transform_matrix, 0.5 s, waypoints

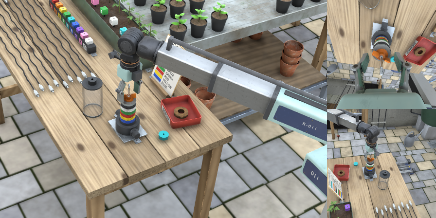R 518 -649 169, 0 0 -100, -97 -24 0, 66. Base. Camera 1253 625 1421, -43 -61 -67, -85 52 7
matrix: 0.235 -0.972 0.003 0.518 -0.972 -0.235 0.001 -0.649 0.000 -0.003 -1.000 0.169; gripper: 0.066
base: 0.000 0.000 0.000

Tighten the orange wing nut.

matrix: 0.453 -0.892 0.003 0.518 -0.892 -0.453 0.001 -0.649 0.000 -0.003 -1.000 0.169; gripper: 0.000
